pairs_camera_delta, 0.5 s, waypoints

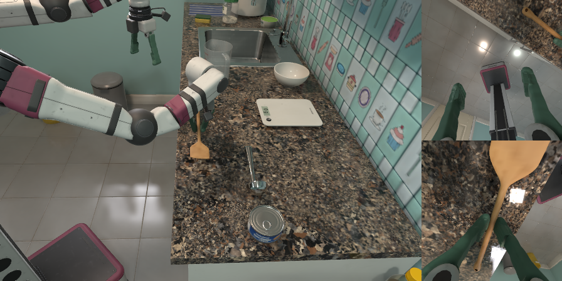R -39 -45 939, -5 69 72, -100 0 -7, 9. L -216 -280 940, -5 75 66, 74 46 -48, 100. Camera 629, 5 -75 -66

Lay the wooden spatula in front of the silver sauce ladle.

R: position x=+29 y=+92 z=-103 rotation rx=-0.1 ry=-0.1 rz=+0.1 grip=-9 | L: position x=+0 y=+1 z=-1 rotation rx=+0.1 ry=+0.0 rz=+0.0
